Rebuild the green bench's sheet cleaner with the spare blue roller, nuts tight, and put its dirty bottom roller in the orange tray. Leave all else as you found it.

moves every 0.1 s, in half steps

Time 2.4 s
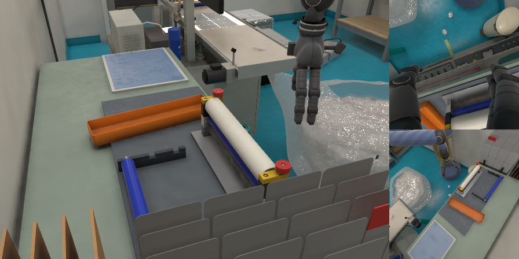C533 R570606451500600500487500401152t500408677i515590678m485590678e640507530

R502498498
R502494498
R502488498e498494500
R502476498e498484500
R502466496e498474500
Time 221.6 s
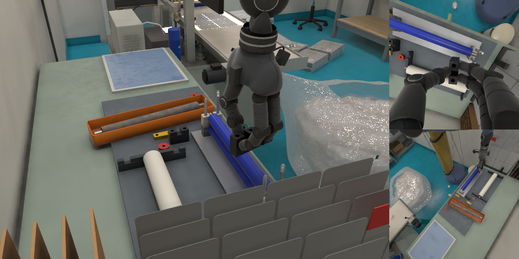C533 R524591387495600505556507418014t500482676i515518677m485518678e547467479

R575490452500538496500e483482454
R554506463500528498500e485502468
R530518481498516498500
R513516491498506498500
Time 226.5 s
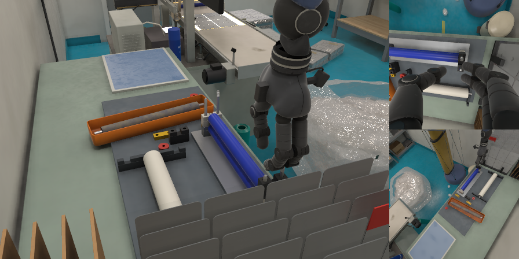C533 R534596382496599510531511406033t500471676i515527677m485527678e543467471

R445516585e532516580
R444522589e532518576
R447522585498500500500e533516570
R447520585
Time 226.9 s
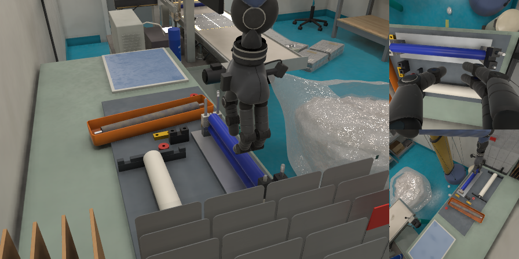C533 R522600400497600509532509406033t500471676i515527677m485527678e550469486

R447520587
R445520587498500502500
R445520587
R446522589e528512543
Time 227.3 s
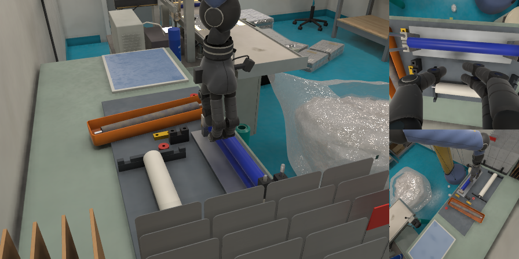C533 R509605419498600507532507405033t500471676i515527677m485527678e557473499

R447522587500500502500e523508533
R445520587498502500500e521512530
R445520585e523528535
R445520587498500502500e519534526
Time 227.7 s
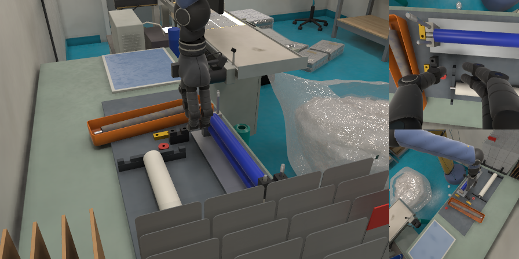C533 R497611438499600506531506405033t500471676i515527677m485527678e562476506

R451524583
R463528562
R478534538
R492532515
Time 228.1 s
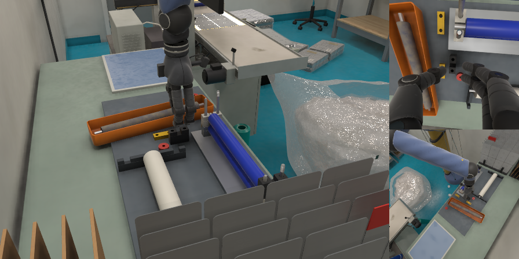C533 R488618452499600505531505405033t500471676i515527677m485527678e564481509

R500520502
hold
hold
hold
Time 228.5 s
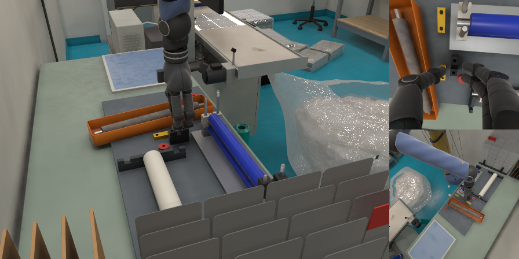C533 R488621453498600505531506405033t500471676i515527677m485527678e563482508

hold
R502514498
R502532498
R502538500
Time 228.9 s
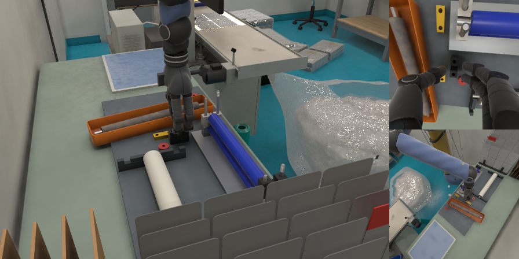C533 R488623453498600505531506405033t500471676i515527677m485527678e562483507

R502536502
R502524500
R504514500e489504487
R504502498e493502491
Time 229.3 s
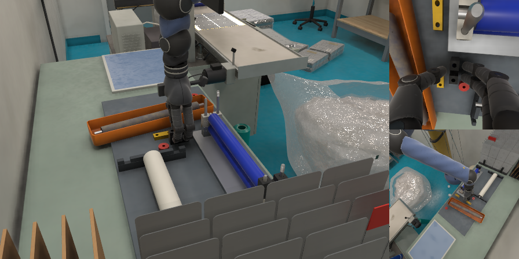C533 R488631453498600505531506405033t500471676i515527677m485527678e561485505

R504498498e495504493
hold
hold
R502498498t500504500i500497500m500497500
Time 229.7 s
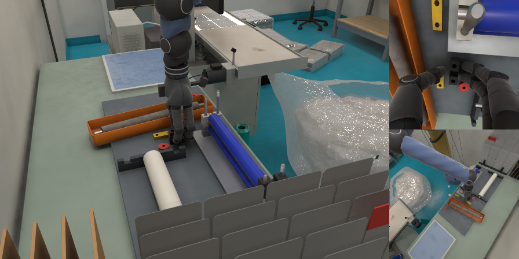C533 R488631453498600505531506405033t500471676i515527677m485527678e561485505

R502498498498498500500t500511500i500489500m500489500
R504496498t500511500
R504494498500500500500t500501500i500500501m500499500
Rt500504498i500498499m500498499
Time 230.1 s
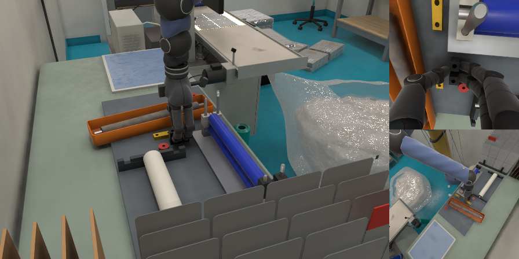C533 R488631453498600504532505405017t500480677i515520678m485519678e561485505

Rt500510495i500494497m500493497
Rt500515494i500489496m500488496
Rt500513496
Ri500490497
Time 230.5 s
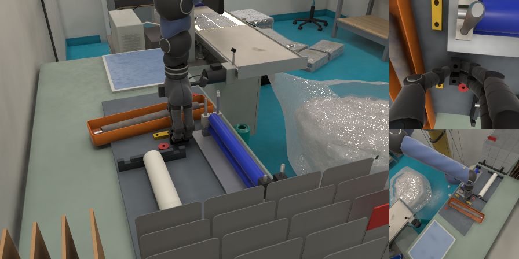C533 R488631453498600505532505405015t500482675i515519677m485519677e561485505

hold
hold
R504492500t500512495
R504474500
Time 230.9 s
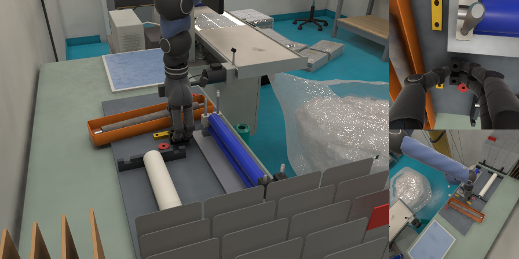C533 R488631453498600505532505405015t500482676i515519677m485519677e561485505

R502452500
R504426500
R506406501
R516396502
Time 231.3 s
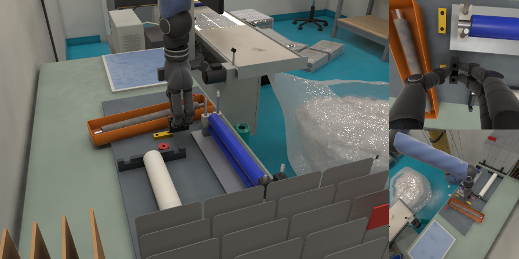C533 R488617453498600504532505405013t500483675i515518677m485518677e565481510

R526398503e525470529
R543408509
R559416512
R577434516
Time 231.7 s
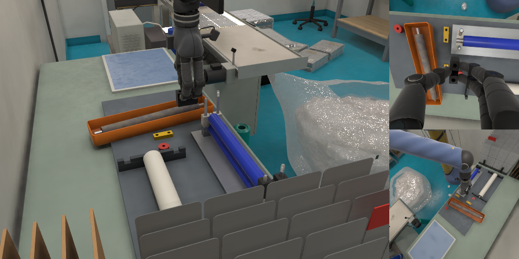C533 R496598455497600504532505405013t500483675i515518677m485518677e574476520

R583446517
R571464514
R553480508
R530498503
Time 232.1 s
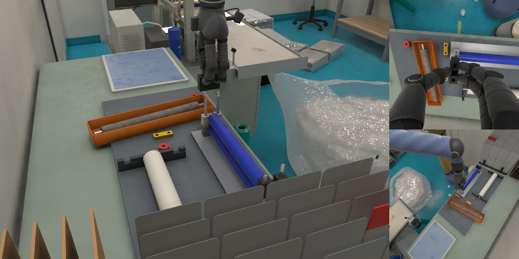C533 R510591457497600504532505405013t500483675i515518677m485518677e584478529

R510508499
hold
R504500500
R506496501
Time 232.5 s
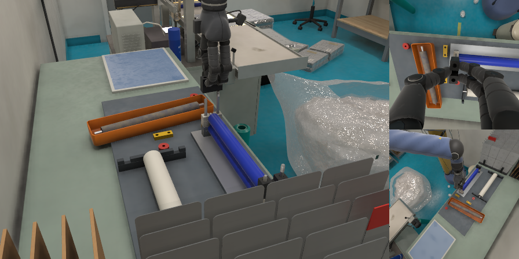C533 R511592458498600505532505405013t500483675i515518677m485518677e584478529

hold
hold
hold
R502502498498500500500
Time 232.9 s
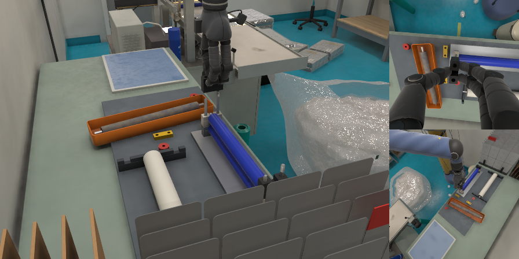C533 R512592458498600505532505405013t500483675i515518677m485518677e584478530

R504506498496500500500
R504506500496500500500
R504506500
R504506498
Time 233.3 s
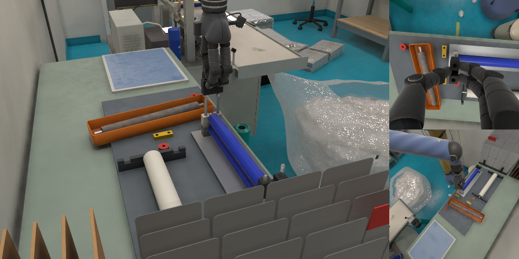C533 R512594458499600502532503405013t500483675i515518677m485518677e585479530

R502504496
hold
hold
hold
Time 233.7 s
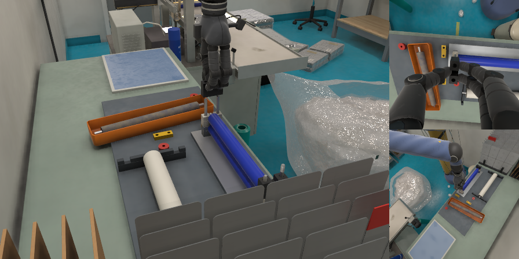C533 R512595458498600502532503405013t500483675i515518677m485518677e584479530

R504512500
R504530498
R504542498
R502546498
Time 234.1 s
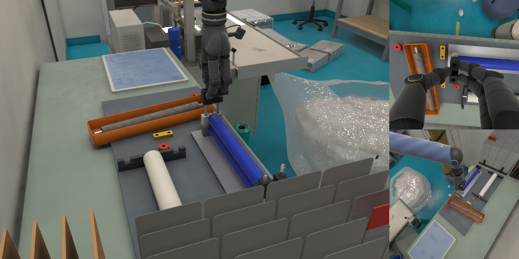C533 R512602458499600503532503405013t500483675i515518677m485518677e583480529

R502544498500502500500
R502536498
R502524498
R504512498
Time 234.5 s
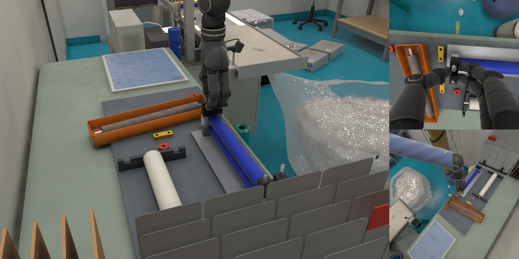C533 R511610458499600503531503405013t500483675i515518677m485518677e581481527

hold
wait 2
R502498498t500506498i500495499m500495499
Rt500499500i500499500m500499500
Rt500498500i500501500m500501500e496490498
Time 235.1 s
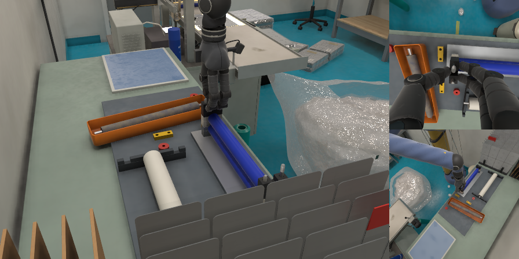C533 R512610458499600502531503405015t500481676i515519678m485519678e581482527

R502500500t500498500i500503500m500503500
Rt500497500i500504500m500504500
Rt500491500i500508500m500508500
R504496498t500482500i500516500m500516500
